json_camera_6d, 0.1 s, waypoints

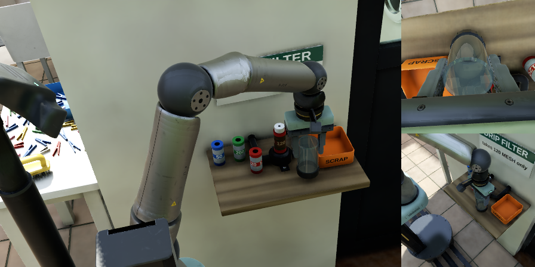R 276 43 1242, 12 77 63, -99 15 1, 53. Camera 952, -13 -76 -63
{"arm": {"position": [0.276, 0.043, 1.242], "rotation": [0.086, 0.625, -0.776, -0.988, 0.151, 0.012], "gripper": 0.053}}

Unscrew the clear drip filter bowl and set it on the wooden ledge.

{"arm": {"position": [0.278, 0.054, 1.252], "rotation": [0.087, 0.626, -0.775, -0.988, 0.153, 0.012], "gripper": 0.043}}
